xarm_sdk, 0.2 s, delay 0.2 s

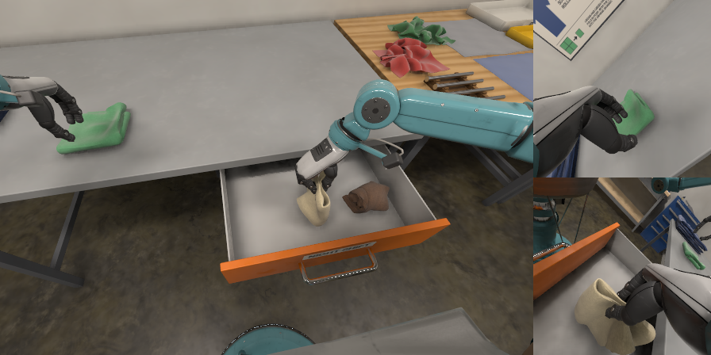R 447 -182 798, -1 -15 -99, 1 99 -15, 4, tips 21 27 125, 21 47 125, 4 44 124. L 617 306 923, 7 0 -100, -100 1 -7, 36, tips 15 -22 124, 21 -72 125, 4 -72 126. Base. Head -12 54. Camera 186 -15 1243, 57 -12 -81, -20 -98 0
right.set_servo_cartesian([446.6, -181.7, 798.3, -171.4, -0.2, 179.4])
right.set_gripper_position(32)
right.move_thumb(20.7, 26.9, 125.5)
right.move_index(21.2, 47.3, 124.7)
right.move_middle(4.0, 43.7, 123.6)
left.set_servo_cartesian([617.2, 306.4, 923.0, -176.0, 0.2, -90.4])
left.set_gripper_position(317)
left.move_thumb(15.4, -21.6, 124.0)
left.move_index(21.0, -72.4, 125.3)
left.move_middle(4.1, -72.3, 125.6)
base.move(0.0, 0.0, 0.0)
head.move(-11.6, 54.4)

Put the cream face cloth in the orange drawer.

right.set_servo_cartesian([447.0, -158.5, 791.8, -169.1, -0.1, 179.5])
right.set_gripper_position(0)
right.move_thumb(20.9, 72.9, 103.9)
right.move_index(17.6, 21.3, 109.3)
right.move_middle(5.6, 33.3, 116.4)
left.set_servo_cartesian([617.3, 306.4, 922.9, -176.0, 0.2, -90.4])
left.set_gripper_position(319)
left.move_thumb(15.5, -21.3, 124.1)
left.move_index(21.0, -72.6, 125.4)
left.move_middle(4.1, -72.6, 124.8)
head.move(-11.5, 54.4)
